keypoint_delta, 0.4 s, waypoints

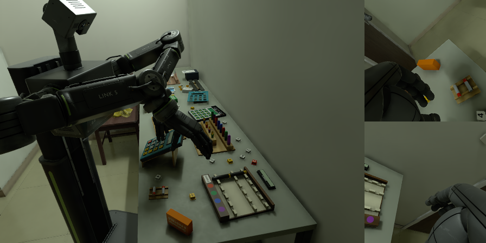R -1 350 520, 0 100 0, 97 0 -26, 81, tips 13 -10 103, 18 89 104, 3 90 105, -11 90 102, -24 88 86. L -114 449 770, 0 100 0, -21 0 98, 17, tips 13 -25 105, 20 -55 105, 5 -54 105, -8 -34 56, -18 -33 50. Base. Camera 640, -3 45 89, 100 7 0

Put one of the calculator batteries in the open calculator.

R500500500 L503537473520500502481499495t500500500i500500500m500500500r500500499l500500500 B500500500
